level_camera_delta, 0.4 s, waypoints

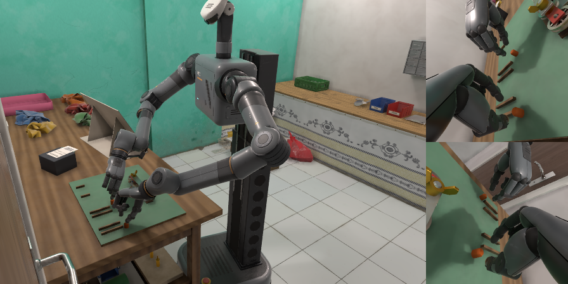R -373 671 1019, -35 90 -25, 23 -18 -96, 12, tips 17 26 123, 25 67 125, 6 44 75, -13 40 67. L -287 671 879, -37 90 -23, 81 19 -55, 12, tips 17 -27 123, 25 -66 125, 6 -44 75, -13 -40 67. Base. Camera 1511, 1 40 92, 100 -3 0

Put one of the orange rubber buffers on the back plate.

R501527499500500500501t500500500i500501500m500500500r500500500 L502528501499499500501t500500500i500500500m500500500r500500500 B500500500
